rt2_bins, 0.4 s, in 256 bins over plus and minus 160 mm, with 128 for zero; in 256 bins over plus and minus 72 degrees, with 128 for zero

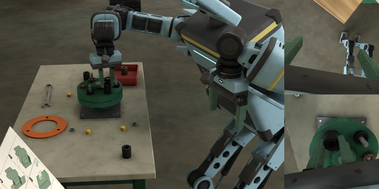R 491 -180 140, 0 -1 -100, 99 -14 0, 27. L 360 393 250, 1 0 -100, 0 -100 0, 110. Base. Camera 992 1224 817, -38 -82 -44, -90 43 -2

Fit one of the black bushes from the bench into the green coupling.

0 128 128 113 128 128 128 204 128 128 128 128 128 128 0 128 128 128
